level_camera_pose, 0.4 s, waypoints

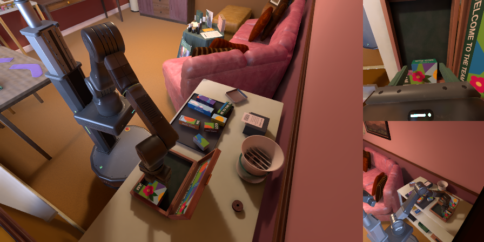R -98 687 279, 0 100 -1, 89 0 -46, 83. Base. Camera 768, 0 76 65, 100 0 0
R476672320500600499589500454083 B500500500

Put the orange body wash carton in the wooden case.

R486667347500600499600500500080
